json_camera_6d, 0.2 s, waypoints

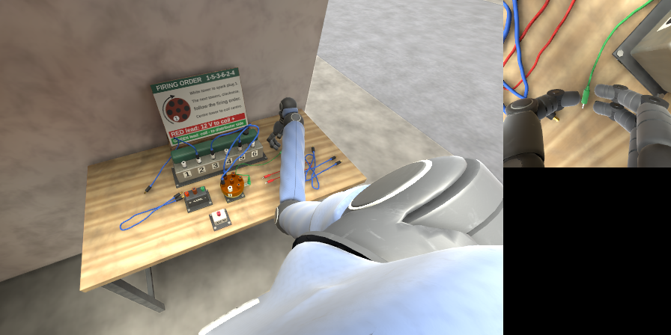R 159 -99 1208, -3 68 73, -87 -37 32, 21, tips 0 -22 159, 15 21 160, -15 21 160. Base. Head -38 50. Camera 899, 0 -64 -77
{"arm": {"position": [0.159, -0.099, 1.208], "rotation": [-0.486, 0.628, -0.608, -0.873, -0.371, 0.316], "gripper": 0.021, "thumb": [0.000, -0.022, 0.159], "index": [0.015, 0.021, 0.160], "middle": [-0.015, 0.021, 0.160]}, "base": [0.000, 0.000, 0.000], "head": [-0.669, 0.869]}

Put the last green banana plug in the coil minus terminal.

{"arm": {"position": [0.160, -0.100, 1.208], "rotation": [-0.487, 0.628, -0.607, -0.873, -0.371, 0.317], "gripper": 0.021, "thumb": [0.000, -0.022, 0.159], "index": [0.015, 0.020, 0.160], "middle": [-0.015, 0.021, 0.160]}, "base": [0.000, 0.000, 0.000], "head": [-0.669, 0.869]}
